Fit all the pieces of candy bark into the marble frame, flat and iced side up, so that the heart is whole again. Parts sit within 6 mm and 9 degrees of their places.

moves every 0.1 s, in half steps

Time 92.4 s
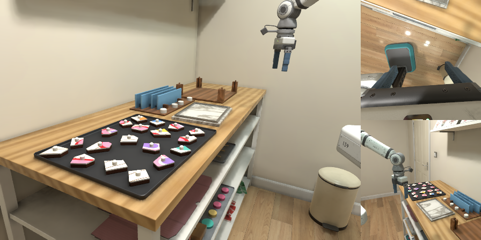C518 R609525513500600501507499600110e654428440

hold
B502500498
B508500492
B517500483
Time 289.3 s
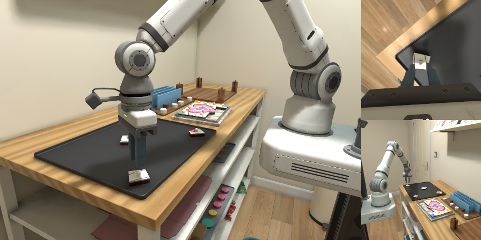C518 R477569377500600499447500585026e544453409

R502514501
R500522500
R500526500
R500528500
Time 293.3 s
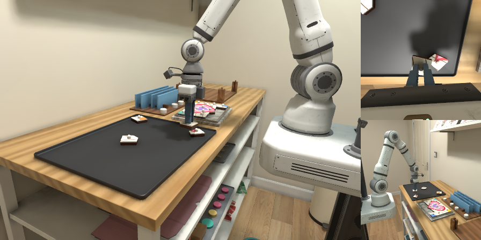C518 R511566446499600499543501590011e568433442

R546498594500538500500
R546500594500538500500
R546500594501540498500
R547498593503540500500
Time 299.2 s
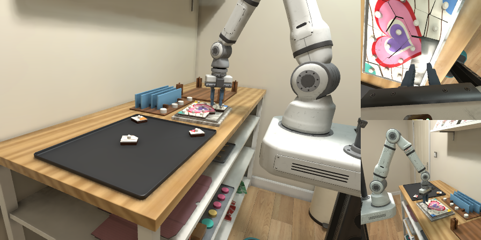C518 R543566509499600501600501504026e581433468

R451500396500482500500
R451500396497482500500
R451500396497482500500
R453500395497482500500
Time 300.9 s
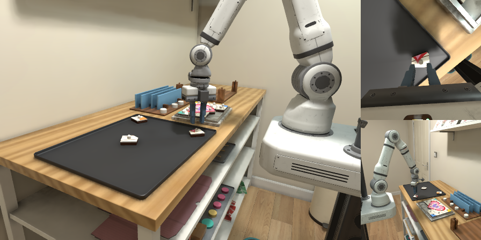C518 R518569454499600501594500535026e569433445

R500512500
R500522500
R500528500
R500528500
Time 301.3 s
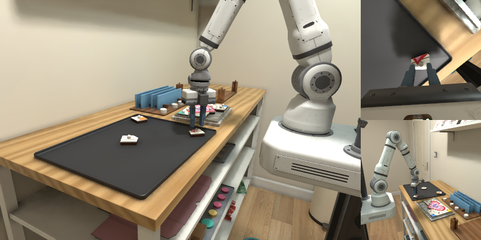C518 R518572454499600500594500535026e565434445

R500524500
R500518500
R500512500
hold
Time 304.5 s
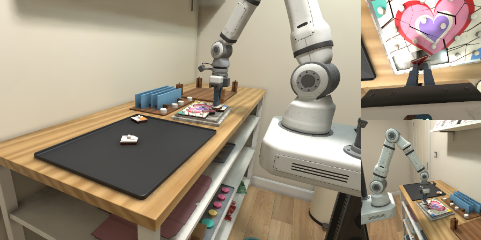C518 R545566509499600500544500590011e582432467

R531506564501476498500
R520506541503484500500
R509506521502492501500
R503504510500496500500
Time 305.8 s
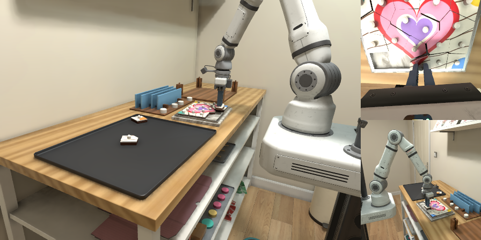C518 R549570519500600500531500595011e581435475

R500518500
R500516500
R501516498
R501512498
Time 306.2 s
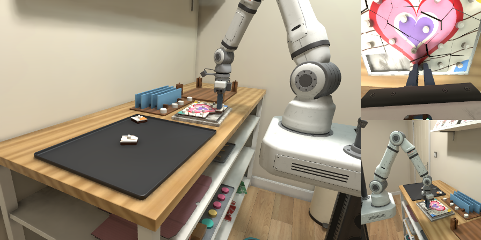C518 R549573519500600500531500595011e579437477

R500510500
hold
R500504500
R500502500
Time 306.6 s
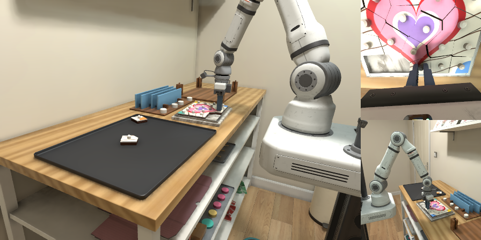C518 R549575519500600500531500595011e578437478

hold
hold
R500500500500500500515
R500498500
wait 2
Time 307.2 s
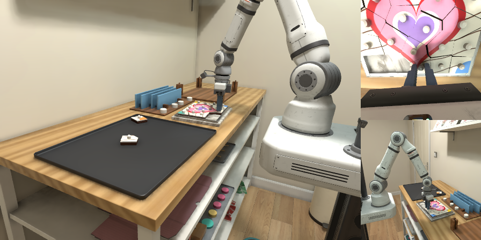C518 R549575519500600500531500595022e578437478

hold
hold
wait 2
R500492500
R500484500
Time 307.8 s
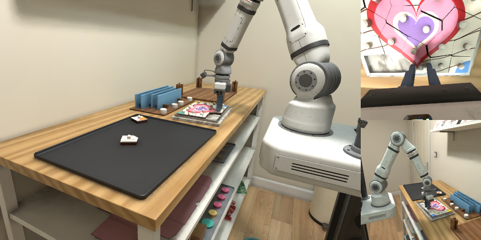C518 R549574519500600500531500595026e579437478

R498474499
R496470495
R486470485500502500500
R473474473
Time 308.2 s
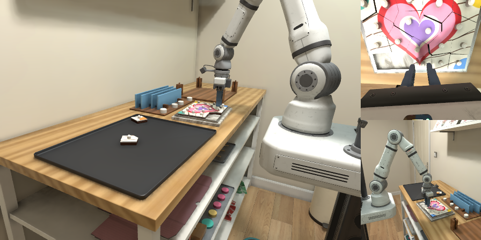C518 R547568517500600500532500595026e581435473

R454484455500506500500
R437492440500508500500
R424498428500510500500
R418500422500510500500
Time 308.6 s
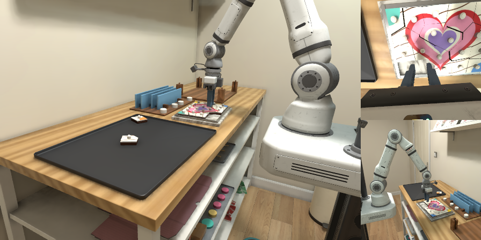C518 R534566504500600501537499593026e577434467

R416500418499510502500
R415500417499510502500
R415500417499510502500
R413500415499510502500
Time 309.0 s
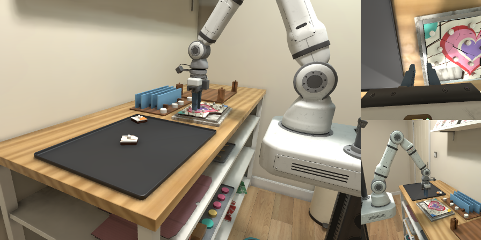C518 R517566487500600501544499590026e569435460

R415500417499510502500
R413500418499510502500
R412500417499510502500
R412502417498510499500
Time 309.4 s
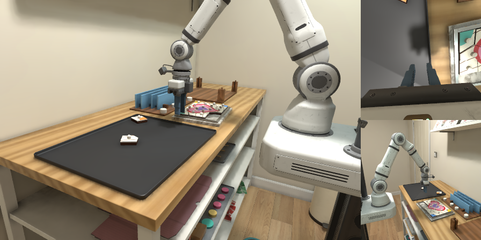C518 R502566473500600501549499587026e561437453

R412500417500510500500
R413500418499510502500
R415500417499510502500
R415500417499510502500
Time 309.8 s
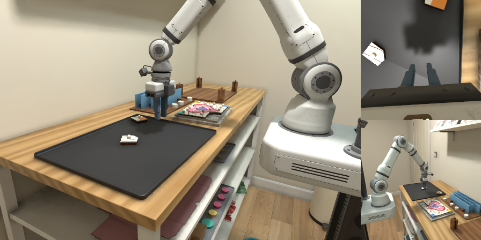C518 R485566456500600501555499583026e551442446

R415502417499508502500
R417502421499508502500
R424504428499508502500
R433508435500508500500
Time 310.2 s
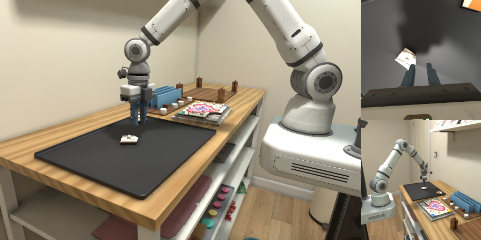C518 R467567438499600501561500579026e541449439

R452510453500506500500
R469508471499504502500
R485506487
hold
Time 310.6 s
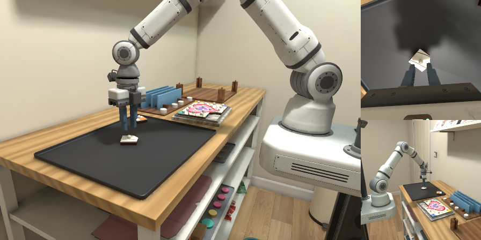C518 R461569432499600501563500578026e536454435

hold
hold
hold
R500500500
R500504500
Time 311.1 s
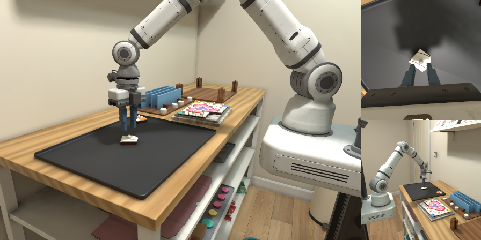C518 R461569432499600500563500578026e536454435

R500510500
R502518501
R502526501
R502528501
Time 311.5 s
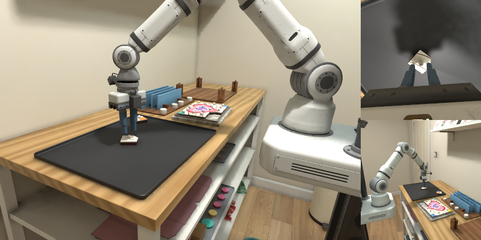C518 R461572432499600500563500578026e535456435

R500528500
R500522500
R500514500
R500508500
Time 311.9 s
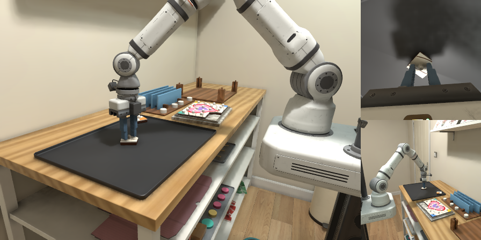C518 R461577432499600500563500578026e533458435

hold
hold
hold
R500498500500500500474
hold
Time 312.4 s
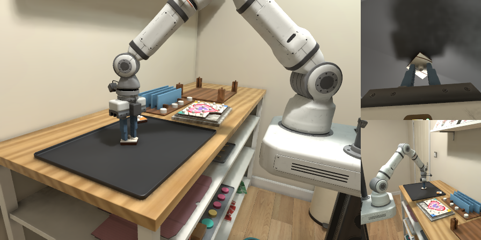C518 R461577432499600500563500578024e533458435

hold
hold
hold
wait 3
R500492500
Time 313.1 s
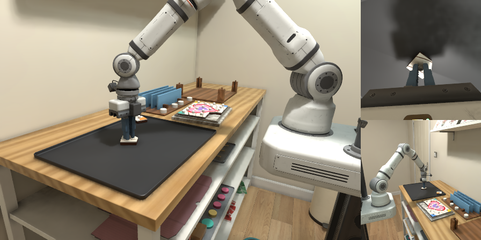C518 R461577432499600500563500578011e533458435

R500482500
R502468501
R503460502
R511456508500496500500
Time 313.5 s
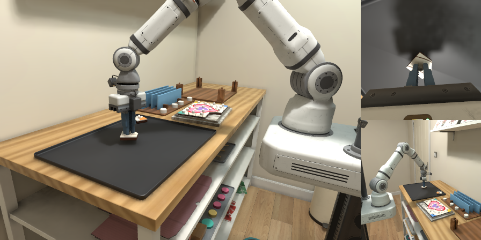C518 R461573432499600500563500578011e535455435

R522460518500492500500
R540472536498486499500
R559484552500480497500
R575492566501472498500
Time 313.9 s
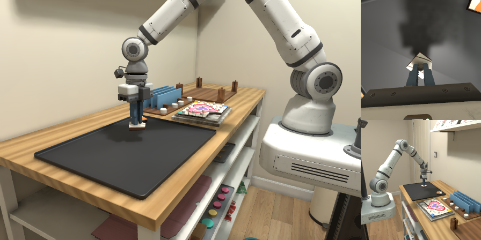C518 R469566439499600500555501583011e542449439

R584496575500468500500
R589498579500466500500
R589500581501466498500
R590500580501466498500
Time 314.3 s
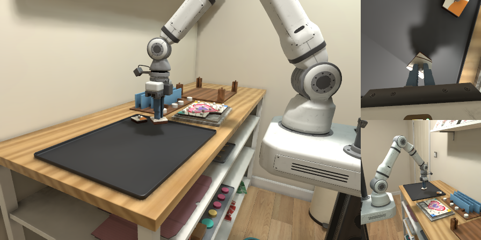C518 R484566453499600500537501593011e552442446

R590498580501466498500
R590498580500466500500
R590498580500466500500
R589500581501466498500
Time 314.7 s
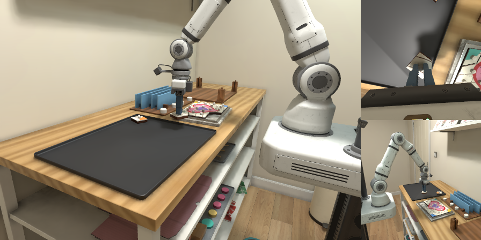C518 R504566471499600499511501599011e562436453

R589500581503466500500
R589500581503466500500
R590498580500466500500
R589498581501466498500
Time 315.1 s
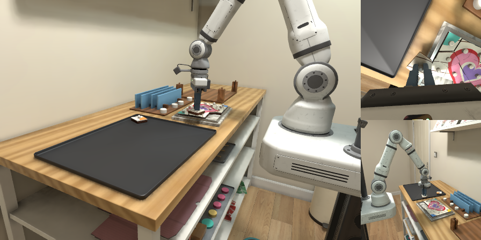C518 R522566488499600500487500599011e572433459

R588500580501468498500
R579504572501470498500
R569504562501474498500
R551506546503480500500
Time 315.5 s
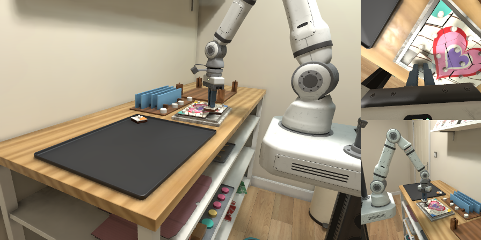C518 R537566501499600499469500595011e579432465

R532506531503488500500
R514504515500494500500
R504504505
hold
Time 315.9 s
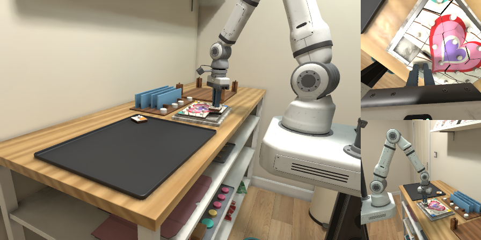C518 R542567506499600500461500592011e580433467

hold
R499498502
hold
hold
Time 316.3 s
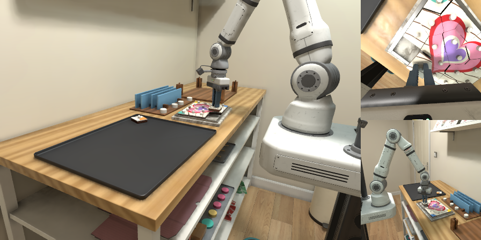C518 R542567506499600500461500592011e580433467

R500502500
R500506500
R500512500
R500516500
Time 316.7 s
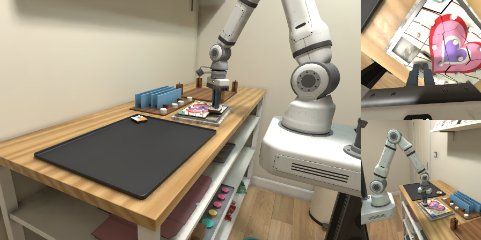C518 R542569506499600500461500592011e579433468

R500518500
R500520500
R500518500
R500516500
